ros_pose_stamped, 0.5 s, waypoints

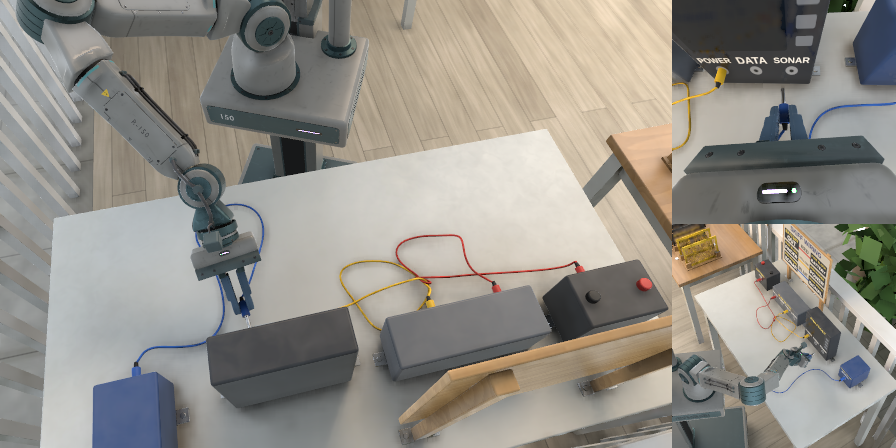R 620 119 65, 63 41 -66, 54 -84 -1, 13. Base. Camera 872 325 875, -48 -8 -87, -21 98 2
pose: {position: {x: 0.6200, y: 0.1187, z: 0.0651}, orientation: {x: -0.876, y: -0.254, z: -0.392, w: 0.120}}
gripper: {position: 0.0135}
base: {forward: 0.0000, left: 0.0000, turn_left: 0.000}

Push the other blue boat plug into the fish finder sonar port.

pose: {position: {x: 0.6435, y: 0.1234, z: 0.0554}, orientation: {x: -0.888, y: -0.203, z: -0.400, w: 0.096}}
gripper: {position: 0.0005}
base: {forward: 0.0000, left: 0.0000, turn_left: 0.001}
